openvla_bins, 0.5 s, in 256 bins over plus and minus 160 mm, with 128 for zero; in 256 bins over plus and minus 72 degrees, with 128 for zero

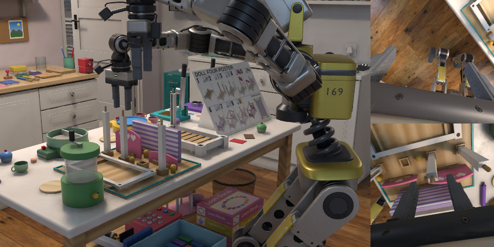R -214 -62 1570, 0 96 28, -77 -18 62, 45. L -102 -128 1112, 0 96 27, 11 -27 96, 110. Base. Camera 580, 0 -96 -27

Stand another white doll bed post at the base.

128 169 140 127 128 129 105 128 128 128 128 128 128 255 128 128 128
